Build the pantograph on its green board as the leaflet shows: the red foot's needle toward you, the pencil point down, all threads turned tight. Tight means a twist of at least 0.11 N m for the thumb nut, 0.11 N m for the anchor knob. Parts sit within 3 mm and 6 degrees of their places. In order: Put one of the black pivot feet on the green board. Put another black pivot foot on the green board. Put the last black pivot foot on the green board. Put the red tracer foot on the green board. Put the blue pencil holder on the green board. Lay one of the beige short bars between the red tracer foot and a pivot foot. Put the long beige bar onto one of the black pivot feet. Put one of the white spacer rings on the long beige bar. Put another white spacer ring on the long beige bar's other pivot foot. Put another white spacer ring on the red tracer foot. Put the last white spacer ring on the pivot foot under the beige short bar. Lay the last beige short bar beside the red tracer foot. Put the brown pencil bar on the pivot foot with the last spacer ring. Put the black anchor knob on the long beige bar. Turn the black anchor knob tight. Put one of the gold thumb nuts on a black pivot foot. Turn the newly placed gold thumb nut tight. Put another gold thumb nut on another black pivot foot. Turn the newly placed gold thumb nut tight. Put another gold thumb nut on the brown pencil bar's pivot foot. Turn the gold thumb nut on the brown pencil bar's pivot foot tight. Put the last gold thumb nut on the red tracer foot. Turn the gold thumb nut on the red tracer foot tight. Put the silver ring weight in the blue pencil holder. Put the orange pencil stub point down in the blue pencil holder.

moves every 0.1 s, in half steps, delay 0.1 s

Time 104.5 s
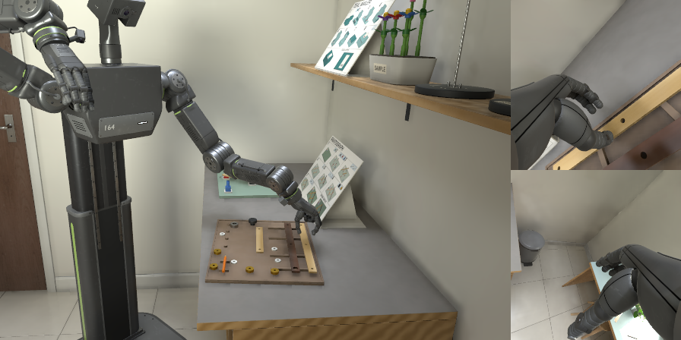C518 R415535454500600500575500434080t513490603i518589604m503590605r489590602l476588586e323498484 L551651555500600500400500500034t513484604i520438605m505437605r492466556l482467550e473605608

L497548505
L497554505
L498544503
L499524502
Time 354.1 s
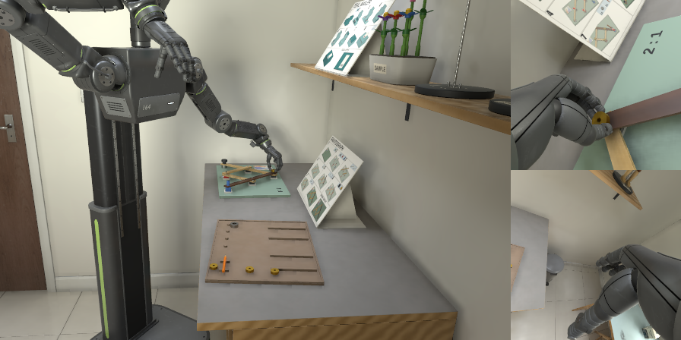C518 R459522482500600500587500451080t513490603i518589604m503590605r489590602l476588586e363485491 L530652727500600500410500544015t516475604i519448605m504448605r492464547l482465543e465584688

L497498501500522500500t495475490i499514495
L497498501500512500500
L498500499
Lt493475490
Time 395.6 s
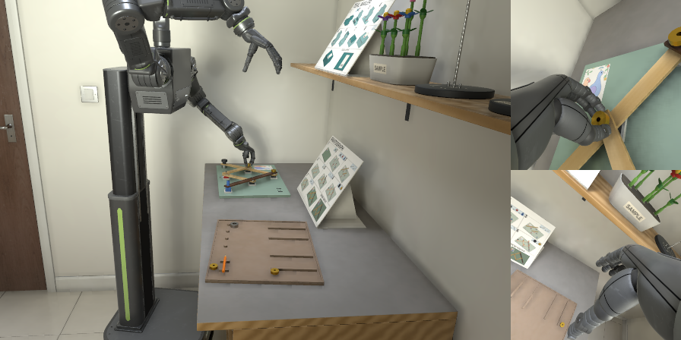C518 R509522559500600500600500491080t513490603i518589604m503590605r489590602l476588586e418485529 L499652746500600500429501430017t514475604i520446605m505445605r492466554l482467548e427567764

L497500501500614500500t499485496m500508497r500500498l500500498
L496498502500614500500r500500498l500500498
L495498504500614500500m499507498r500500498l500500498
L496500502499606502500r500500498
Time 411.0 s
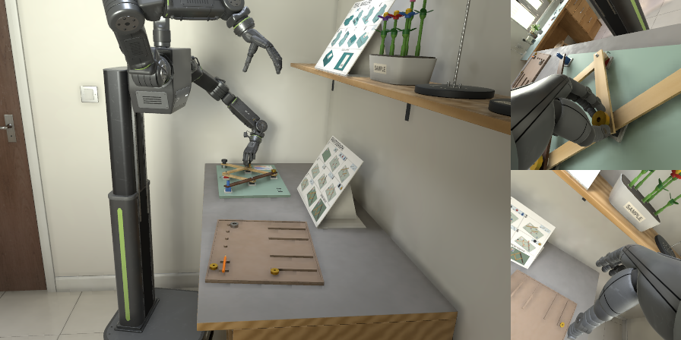C518 R509522560500600500600500491080t513490603i518589604m503590605r489590602l476588586e418485529 L498652747500600500547500588017t513476604i520447605m505445605r491465547l482465543e457559760

hold
hold
hold
Lt500492498i500504499m500504499
L501498498500494500500t500499500i500501500m500501500
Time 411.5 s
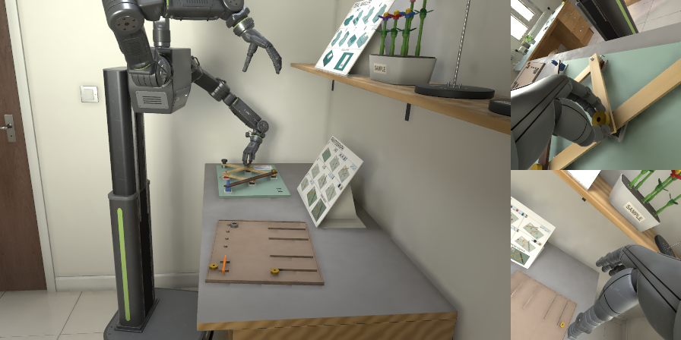C518 R509522560500600500600500491080t513490603i518589604m503590605r489590602l476588586e418485529 L498652747500600500551500586017t513476604i520447605m505445605r491465547l482465543e458560759

L500496500500466500500t500501500i500499500m500499500
L500496500500434500500t500501500i499498500m500498500
L497496501500400500500t500501500i499498500m500498500
L496496502500380500500t500502500i500497500m500497500
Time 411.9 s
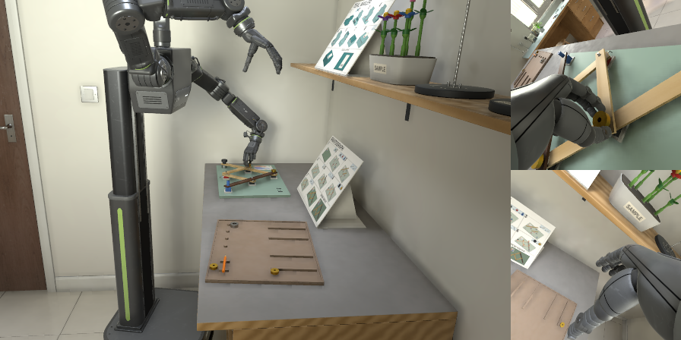C518 R509522560500600500600500491080t513490603i518589604m503590605r489590602l476588586e418485529 L499652747500600500535500594021t513478605i520445606m505444605r491465547l482465543e456559761

L493498503500368500500t500505500i500494500m500495500r500500501l500500501
L495498501500364500500m500496500r500501505l500500503
L496498502501364498500l500501503
L498496503499368497500r500501503l501503504
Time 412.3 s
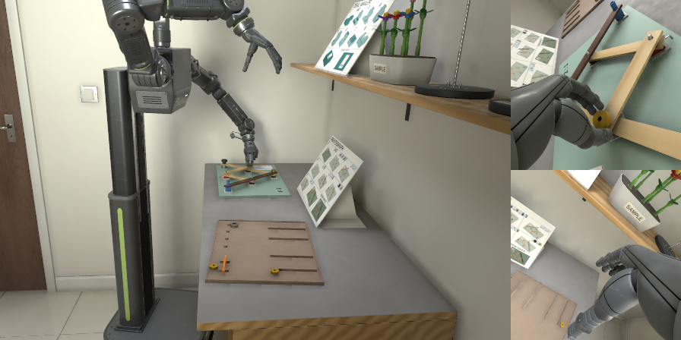C518 R509522560500600500600500491080t513490603i518589604m503590605r489590602l476588586e418485529 L498652747500600500450500587031t513482605i520439606m506439605r492466550l482465545e442549769

L496496502501386498500r500500502l501502503
L495498501500408500500r500500502l500501503
L495500501500422500500
L497500501500418500500r500500502
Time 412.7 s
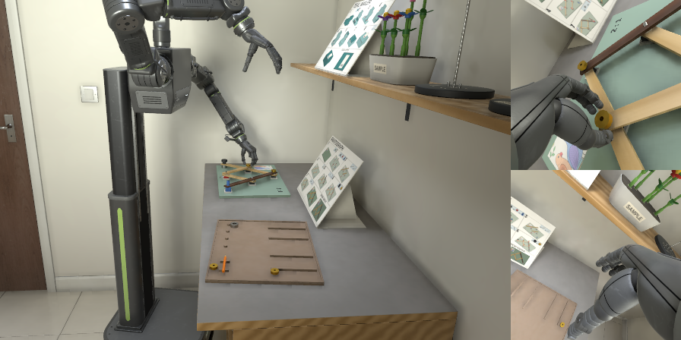C518 R509522560500600500600500491080t513490603i518589604m503590605r489590602l476588586e418485529 L498651747500600500409500542032t513483605i520438606m506439605r492466553l482467548e436547771

L498500499500400500500
L499500497501380498500l501500501e460562481
L498500496501370498500
L499498495501370498500
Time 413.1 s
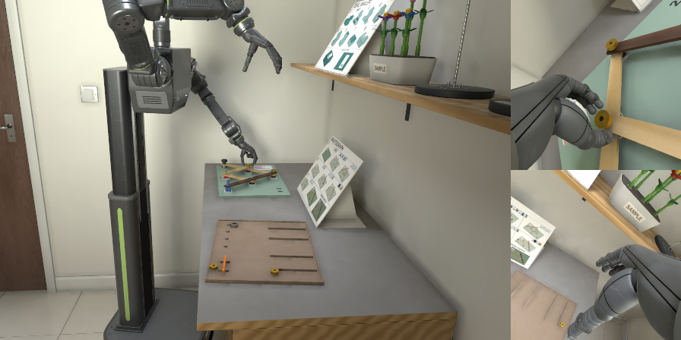C518 R509522560500600500600500491080t513490603i518589604m503590605r489590602l476588586e418485529 L498652747500600500403500474032t513483605i520438606m506439605r492466555l482467550e427558768

L500500496500376500500e488602446
L499502497500398500500
L499500497501438498500e511552467
L499500497
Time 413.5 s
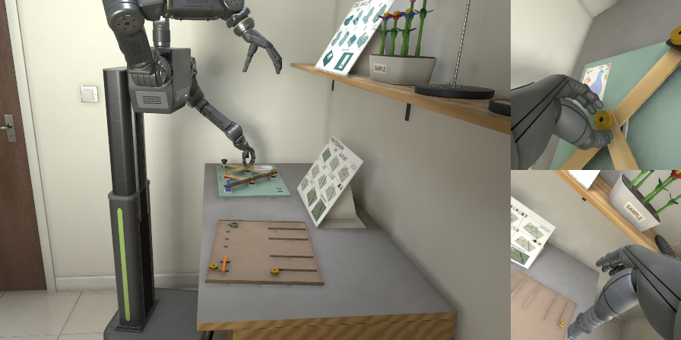C518 R509522560500600500600500491080t513490603i518589604m503590605r489590602l476588586e418485529 L498652747500600499439499421032t513483605i520438606m506439605r492466555l482467550e425571761

hold
hold
Lt500498500i500503500m500502500
Lt500495500i500506500m500505500
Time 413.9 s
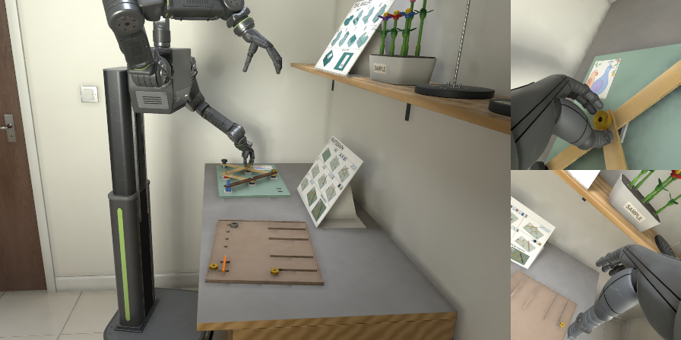C518 R509522560500600500600500491080t513490603i518589604m503590605r489590602l476588586e418485529 L498652747501600500449500414032t513483605i520438606m506439605r492466555l482467550e426574759

Lt500495500i500506500
L500500500500502500500t500495500i500507500m500505500
Lt500495500i500507500m500505500
Lt500500499i500507500m500505500
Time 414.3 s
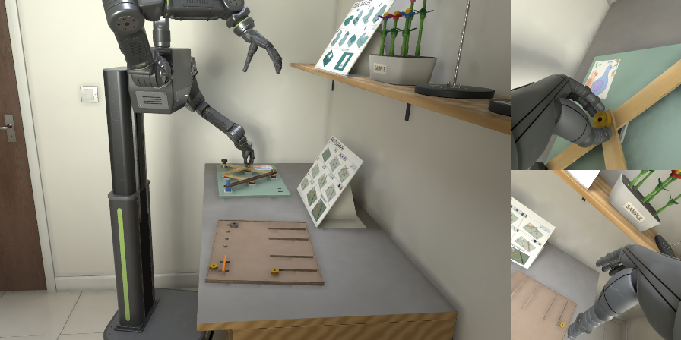C518 R509522559500600500600500491080t513490603i518589604m503590605r489590602l476588586e418485529 L498652747501600500448500415021t513478605i520446606m505444605r492466555l482467550e426574759

Lt500501500i500502499m500505500
L498500499500506500500t500493498i499504498m500502499
L497500498500530500500t501485497i499506498m500503498r500500498l500500498
L497500498500560500500t502481495i499508498m499505497
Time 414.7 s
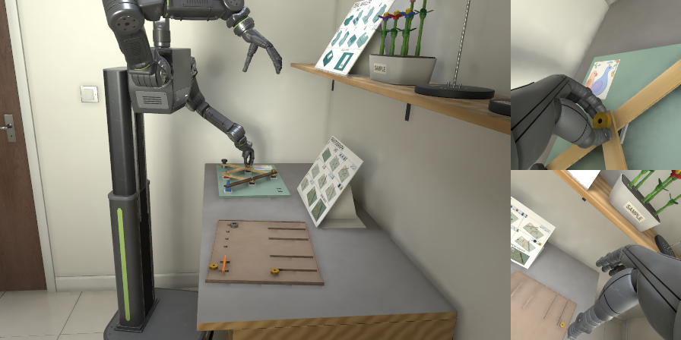C518 R509522560500600500600500491080t513490603i518589604m503590605r489590602l476588586e418485529 L499652747501600500446500416018t513479605i520448605m506447605r492466555l482467550e426572760

L496500500500588500500t501483495r500500497l501500498
L497500501500606500500i498510497m499507497l501500498
L497500501500616500500m500507497r500500498
L498500503500620500500r500500498l500500498
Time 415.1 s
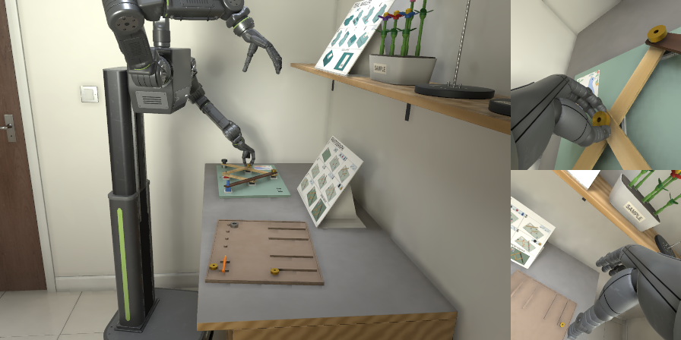C518 R509522559500600500600500491080t513490603i518589604m503590605r489590602l476588586e418485529 L498652746500600500415501448016t513476604i521448606m505446605r492466552l483467548e426563766

L496500502500620500500
L496500502499618502500i498509497r500500498l500500498
L496500502499606502500
L497498505500592500500r500500498l500499498
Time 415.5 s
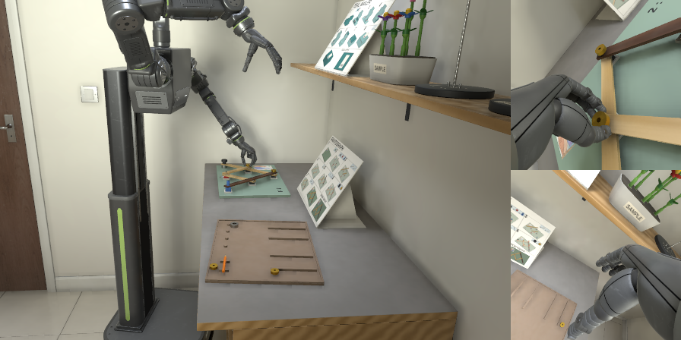C518 R509522559500600500600500491080t513490603i518589604m503590605r489590602l476588586e418485529 L498652746500600500402500519016t513477604i520448606m505447605r492466550l482467546e432551770

L499498506500584500500e545488494
L498500503500594500500
L496500502501606503500m500506498r500499499l500499499
L499500502502616501500
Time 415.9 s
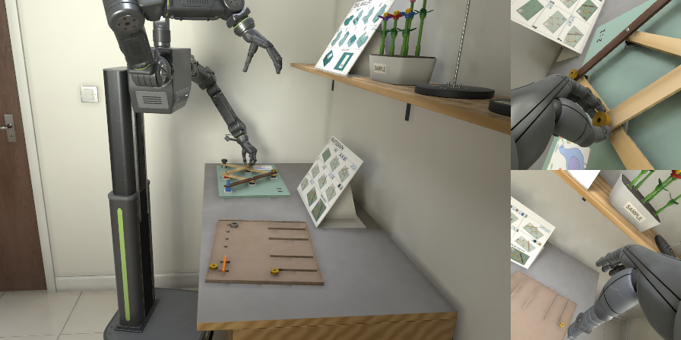C518 R509522560500600500600500491080t513490603i518589604m503590605r489590602l476588586e418485529 L498652747501600500428501569017t513477604i520448606m505447605r492466549l482466544e441548770

L501500503502618501500
L502500501502620501500
L502500501502618501500t500485496r500499499
L503500499502612501500e567530458
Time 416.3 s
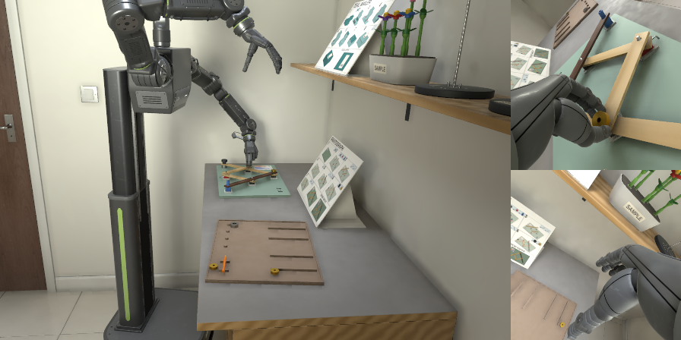C518 R509522560500600500600500491080t513490603i518589604m503590605r489590602l476588586e418485529 L498652747500600500491500600017t513477604i520448606m505447605r492465548l482466543e449554765

L501500498502598501500
L503500499500566500500
hold
hold
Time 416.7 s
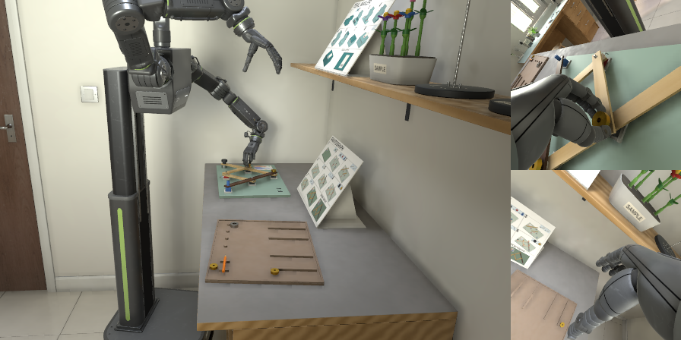C518 R509522559500600500600500491080t513490603i518589604m503590605r489590602l476588586e418485529 L498652747500600500549500587017t513477604i520448606m505447605r492465547l482465543e459559760

hold
hold
Lt499488497i499507498m500505498
L500500500500494500500t500496499i500502499m500502499
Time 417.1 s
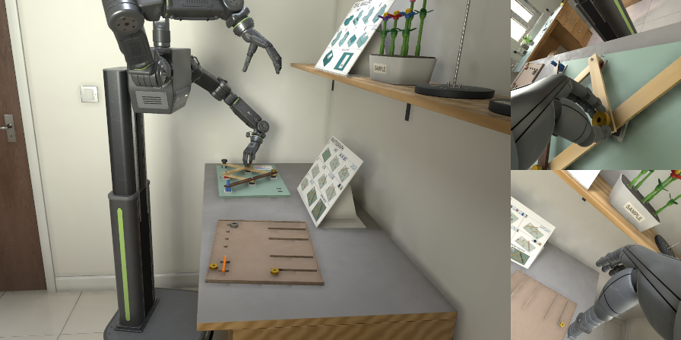C518 R509522560500600500600500491080t513490603i518589604m503590605r489590602l476588586e418485529 L498652747500600500552500585017t513477604i520448606m505447605r492465547l482465543e460559759

L500498500500466500500t500501500i500499500m500499500
L499496502500432500500t500501500i500499500m500499500
L497496501501398498500t500502500i499498500m500498500
L496496502501378498500t500502500i499498500m500498500
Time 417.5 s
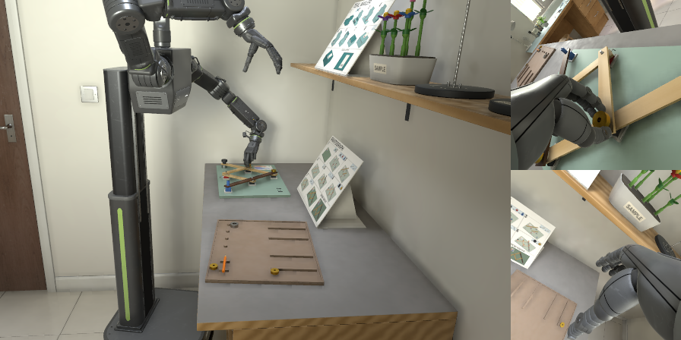C518 R509522560500600500600500491080t513490603i518589604m503590605r489590602l476588586e418485529 L499652747500600500521500598021t513478605i520446606m505444605r492465547l482465543e454557763

L496496502500368500500t500505500i499493500m500495500r500500501l500500501
L496498502500364500500i500491499m500495500r500502503l501502502
L496498502500366500500t500503500i500494499r500501505l500501504
L498496503499370497500t500501500i500498500
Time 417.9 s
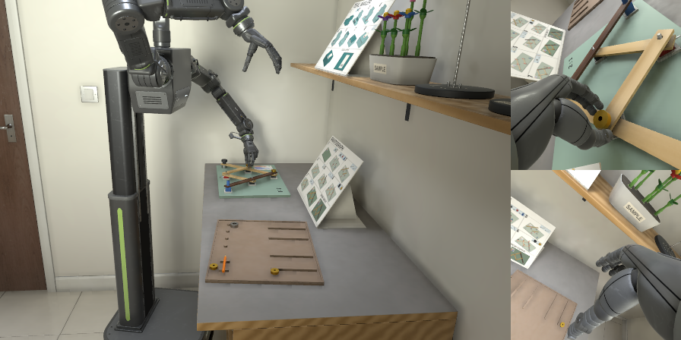C518 R509522560500600500600500491080t513490603i518589604m503590605r489590602l476588586e418485529 L498652747499600501451499587031t513483605i520438606m505439605r492466549l482467544e445551768

L496496502499390497500i500501500r500500502l500500502
L495498501500412500500r500500502l500500501
L495500501502430501500l500500501
L497500501500434500500l500500501
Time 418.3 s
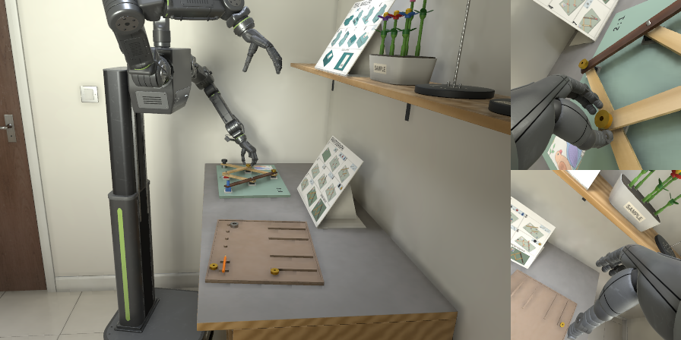C518 R509522560500600500600500491080t513490603i518589604m503590605r489590602l476588586e418485529 L498651747500600500406500535032t513483605i520438605m505439605r492466553l482467547e435548771

L498500499501414498500r500500502l501500503
L499498497501390498500l500500501
L499498497501372498500l500500501e448584469
L498498496501366498500l500500501
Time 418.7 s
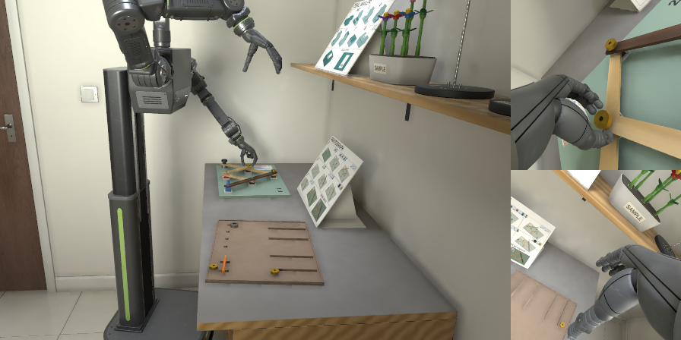C518 R509522560500600500600500491080t513490603i518589604m503590605r489590602l476588586e418485529 L498652747499600500401499485032t513483605i520438605m505439605r492466555l482467549e428554769

L499500495501370498500e477610440
L500502496501384498500
L502502497501422498500
L502500497500460500500
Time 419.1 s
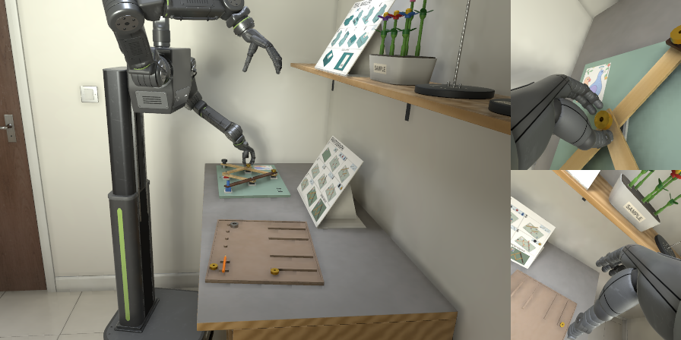C518 R509522559500600500600500491080t513490603i518589604m503590605r489590602l476588586e418485529 L498652747500600500443500418032t513483605i520438605m505439605r492466555l482467550e423575758

hold
hold
L498500499
hold
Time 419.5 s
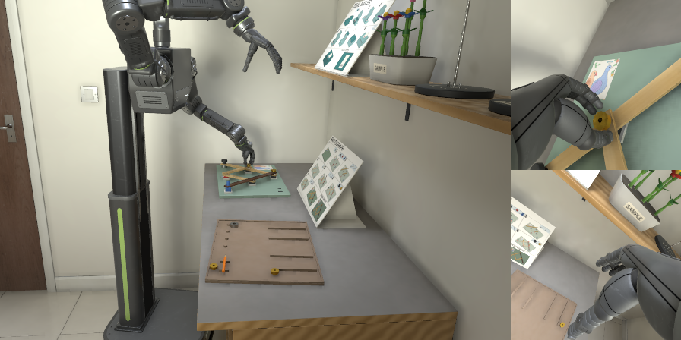C518 R509522560500600500600500491080t513490603i518589604m503590605r489590602l476588586e418485529 L498652747500600500448500415032t513483605i520438605m505439605r492466555l482467550e423577757

hold
Lt500495500i500505500m500505500
L500498500501502498500
Lt500495500i500505500m500505500
Lt500495500i500505500m500505500
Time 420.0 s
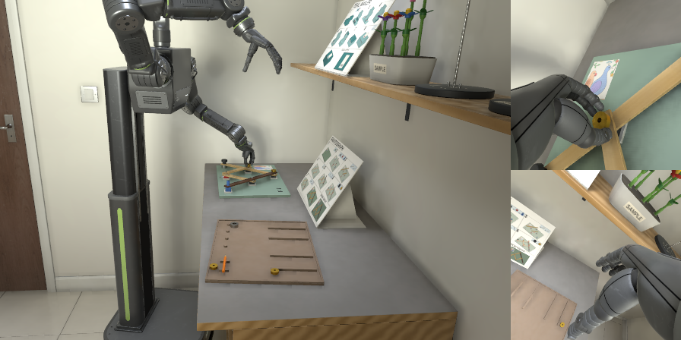C518 R509522559500600500600500491080t513490603i518589604m503590605r489590602l476588586e418485529 L499652747500600500447500415023t513479605i520443605m505443605r492466555l482467550e423577757

Lt500501500i500505500m500505500
Lt500501500i500505500m500505500
L497500501500502500500i500506500m500500499
L498500499500506500500t500497499i500501499m500501499
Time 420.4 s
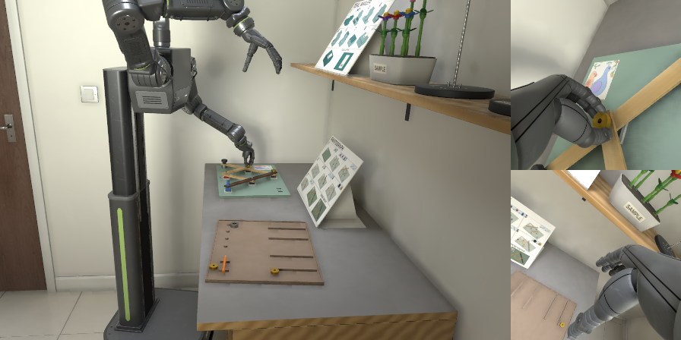C518 R509522560500600500600500491080t513490603i518589604m503590605r489590602l476588586e418485529 L499652747501600500447501415020t513480605i520448606m505447606r492466555l482467550e423577757

L497500498500530500500t500491498i500502499m500504499l500500499
L497502498500556500500t501486497i499504498m500506498r500500497l500500498
L496500500500584500500t500488497l501500498
L496500502500600500500i499506498m499507497l501500498
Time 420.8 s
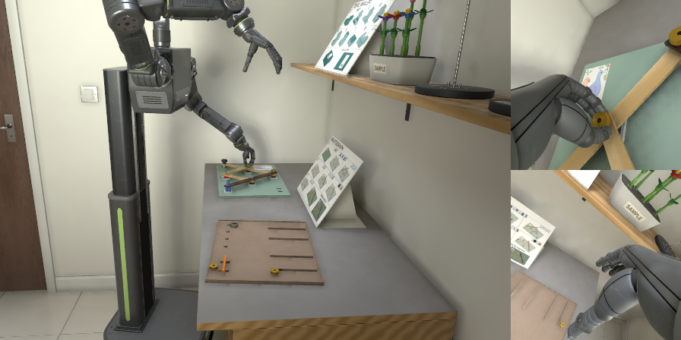C518 R509522559500600500600500491080t513490603i518589604m503590605r489590602l476588586e418485529 L499652746500600500425501434018t513478604i520448605m506447605r492466553l482467549e423570762

L496500502500610500500t500487497i499507498r500500498l501500498e527408549
L498500503500612500500t500486496m500508497r499500498l500500498
L496498502499612502500t500485496i499507498m500508497r499500498l500500498
L498498503499610502500r500500498l500500498
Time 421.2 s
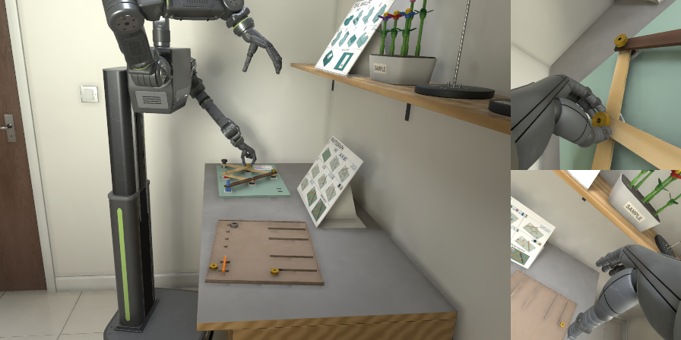C518 R509522559500600500600500491080t513490603i518589604m503590605r489590602l476588586e418485529 L499652746500600501401501487017t513478604i520448605m505448605r492466551l482467547e426558768

L497500505500596500500r500499498
L497498505500578500500r500499498l500500498
L497498505500572500500
L498498503500584500500e552486494
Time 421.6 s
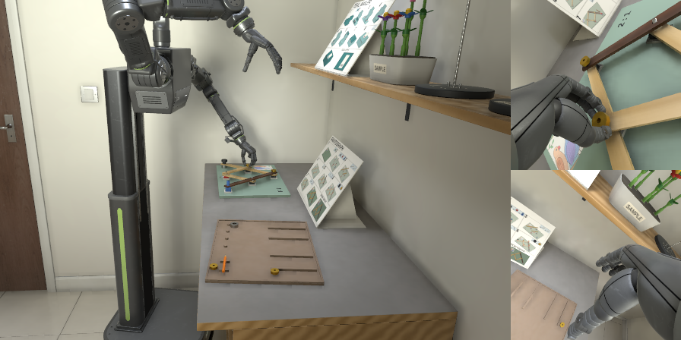C518 R509522560500600500600500491080t513490603i518589604m503590605r489590602l476588586e418485529 L498652746500600500410500543017t514478604i520449605m505448605r492465548l482467544e436549770

L498500503502598501500
L496502502501608503500r500499499l500499499
L498500503501604503500
L498500503501582503500
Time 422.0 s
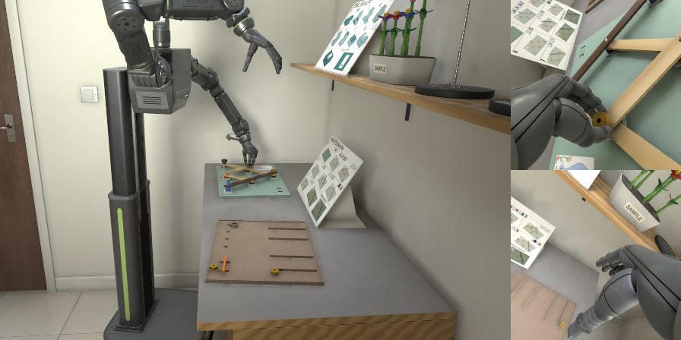C518 R509522560500600500600500491080t513490603i518589604m503590605r489590602l476588586e418485529 L498652746501600500449500586017t514478604i520449605m505448605r492465548l482466543e444549769

L501500503502558501500
L501500503502544501500
L502500501501538498500
L500500500500538500500
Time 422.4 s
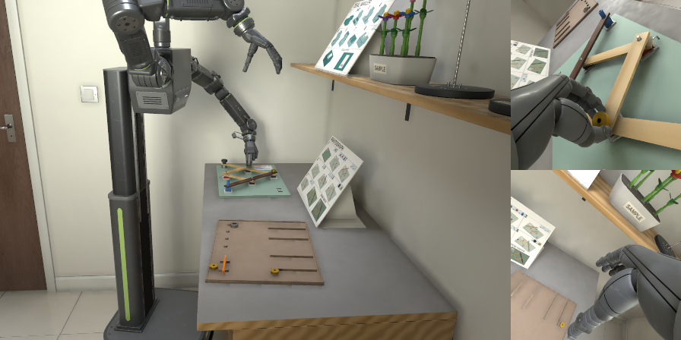C518 R509522559500600500600500491080t513490603i518589604m503590605r489590602l476588586e418485529 L498652747500600500485500599017t514477604i520448605m505448605r492464547l482466543e449552766

L502500501500544500500
L502500501500568500500t498485496l500499500
L500500500501590498500
L500502500501598498500e557518462
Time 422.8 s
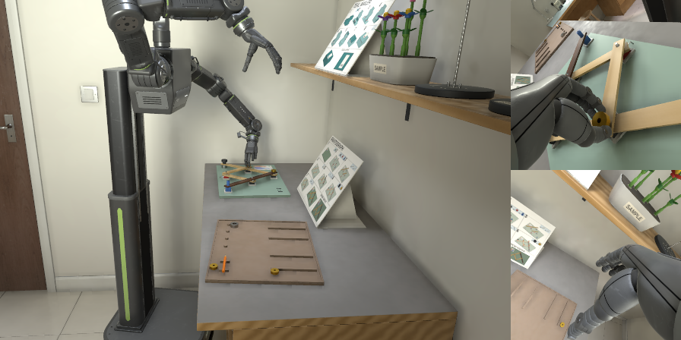C518 R509522560500600500600500491080t513490603i518589604m503590605r489590602l476588586e418485529 L498652747500600500526500597017t513477605i520448605m505447605r492464547l481465543e456556762

L503500499503586499500
L503500499502554501500
hold
L500500500500508500500
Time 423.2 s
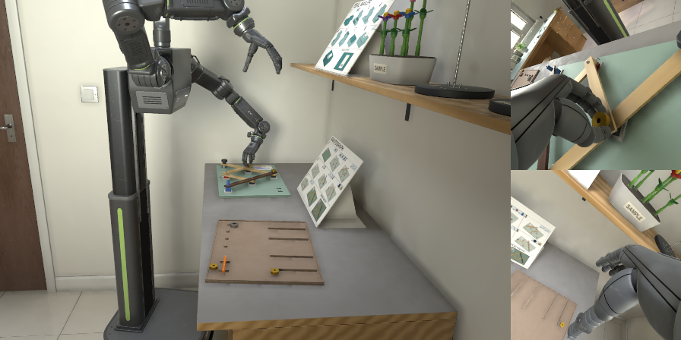C518 R509522559500600500600500491080t513490603i518589604m503590605r489590602l476588586e418485529 L498652747500600500559500580017t512477605i520448605m505447605r492464547l481465543e462558758

hold
hold
Lt500491498i499504499m500506498
L501500498501494498500t500498500i500501500m500501500
L500498500500468500500t500501500i500499500m500499500
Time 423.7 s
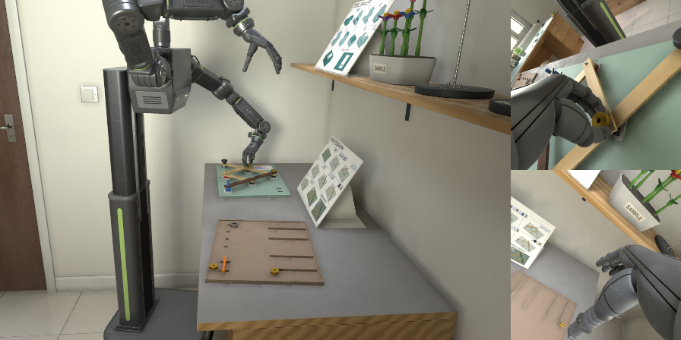C518 R509522560500600500600500491080t513490603i518589604m503590605r489590602l476588586e418485529 L498652747500600500561500579017t513478605i520448605m505447605r492464547l481465543e462558758

L500496500500436500500t500501500i500499500m500499500
L499496502500406500500t500502500i500498500m500498500
L497498501500388500500t500502500i500498500m500498500
L496498502500378500500t500505500i500492500m500493500r500500501l500500501
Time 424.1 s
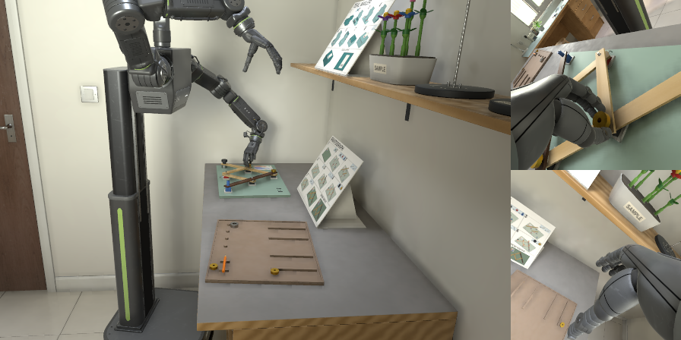C518 R509522560500600500600500491080t513490603i518589604m503590605r489590602l476588586e418485529 L499652747500600500533500594021t512479605i520446606m505444606r492464547l481465543e458556761

L496498502500374500500t500503499i499492499m500494499r500501504l500500503
L496498502501372498500t500502500r500501503l500501503
L495498501501376498500i500498500m500499500r500501505l501502505
L495498501501398498500r500501504l501502503
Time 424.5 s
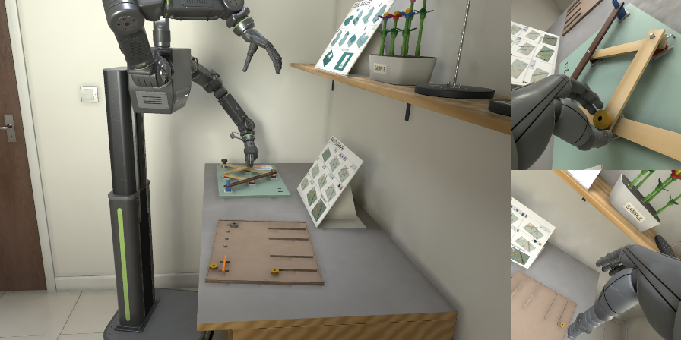C518 R509522560500600500600500491080t513490603i518589604m503590605r489590602l476588586e418485529 L499652747499600501459499591032t512483604i520438605m505438605r492465550l481465545e447550768

L495496501500422500500i500501500r500501504l501501502
L497496501501440498500i500501500r500500502l500500501
L500498500499448497500l500500502
L498500499499450497500r500500501
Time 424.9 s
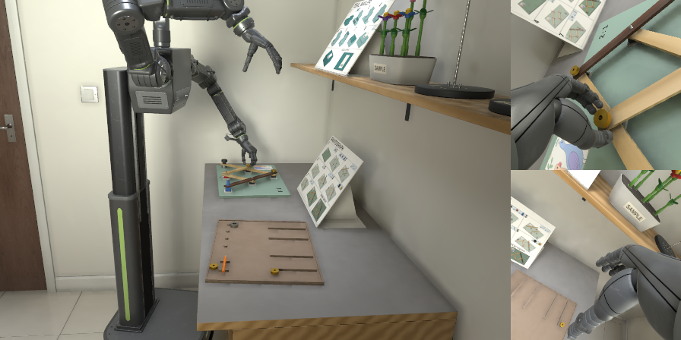C518 R509522560500600500600500491080t513490603i518589604m503590605r489590602l476588586e418485529 L498652747500600501415499553032t512483605i520438605m505438606r492466555l482467549e439547771

L498500499498448499500
L497498501500446500500e439538496
L499496502501446498500
L497498501501428498500
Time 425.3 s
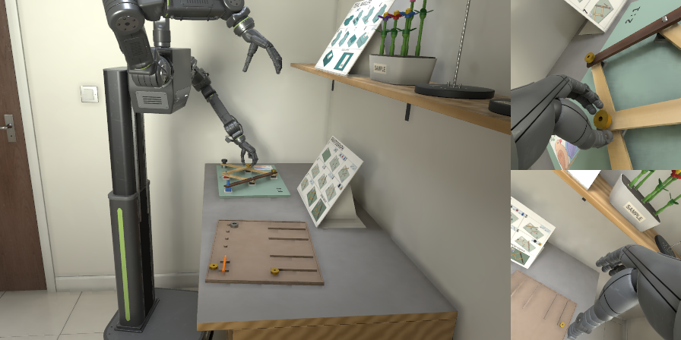C518 R509522560500600500600500491080t513490603i518589604m503590605r489590602l476588586e418485529 L498652747500600500404500527032t512483605i520439605m505438606r492466555l482467550e432551770

L499498497501404498500e425584465
L499500497501384498500
L501498498501376498500e448618427
L501500498501380498500
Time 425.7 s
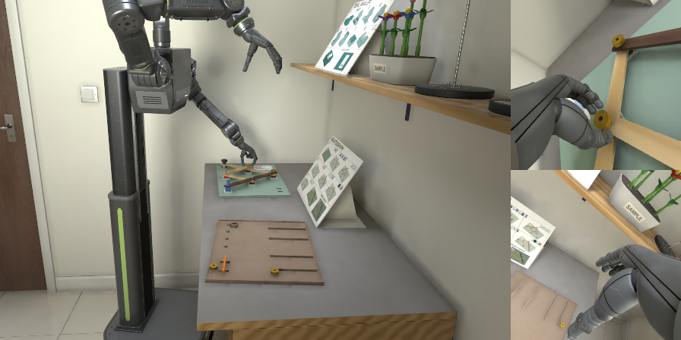C518 R509522560500600500600500491080t513490603i518589604m503590605r489590602l476588586e418485529 L498652747499600500403499474032t512483605i520439605m505438606r492466556l482467550e419564765

L502500497501388498500
L503500495501420498500
L503500495501456498500
hold
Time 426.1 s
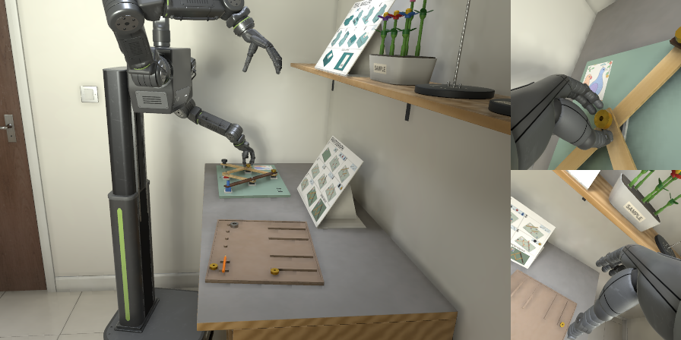C518 R509522559500600500600500491080t513490603i518589604m503590605r489590602l476588586e418485529 L498652747500600499441499419032t512483605i520439605m505438606r492466556l482467550e416583751

hold
L500498500
Lt500498500i500501500m500502500
Lt500494500i500505500m500506500
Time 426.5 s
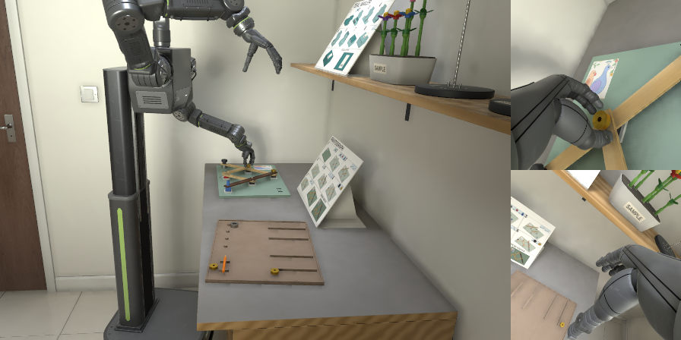C518 R509522560500600500600500491080t513490603i518589604m503590605r489590602l476588586e418485529 L498652746500600500447500415032t512483605i520439605m505438606r492466556l482467550e417585749

hold
L499500502500502500500t500494500i500505500m500506500
Lt500495500i500505500m500506500
Lt500500499i500505500m500506499
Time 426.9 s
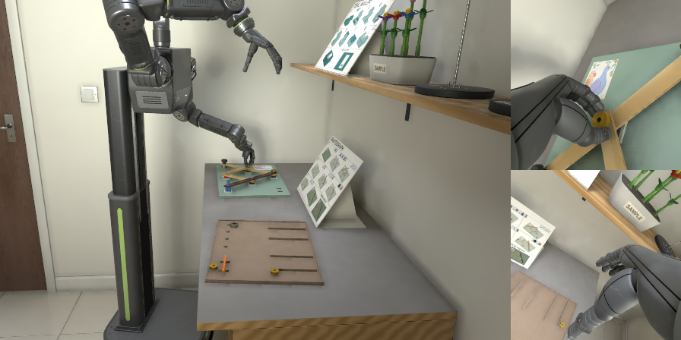C518 R509522559500600500600500491080t513490603i518589604m503590605r489590602l476588586e418485529 L499652746500600500446500416021t512478605i520444605m505445606r492466556l482467550e417584749

Li500505500m500501499
L498500499500502500500t500500499i500505500
Lt501491499i499501500m500503499l500500499
L497498498500520500500t501486497i499502498m500506498r500500498l500500498e498480520
